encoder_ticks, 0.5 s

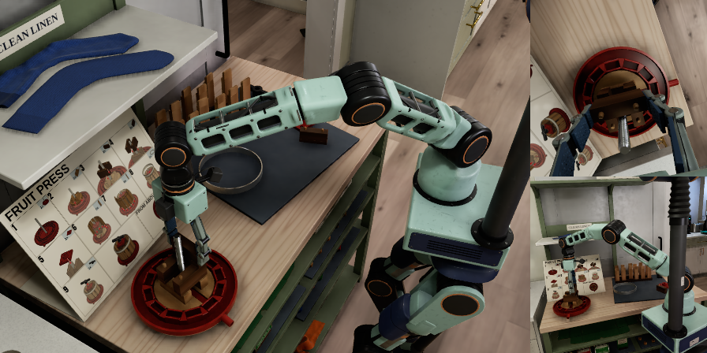R joints -48 49 -25 61 19 74 -41, 544 363 150, 0 0 -100, -91 40 0, 79. Torso joints 386. Base. Camera 155 1094 1108, 21 -70 -68, -96 -28 0
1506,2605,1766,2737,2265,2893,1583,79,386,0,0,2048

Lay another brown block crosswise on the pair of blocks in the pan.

1497,2613,1748,2745,2282,2882,1574,70,386,0,0,2048
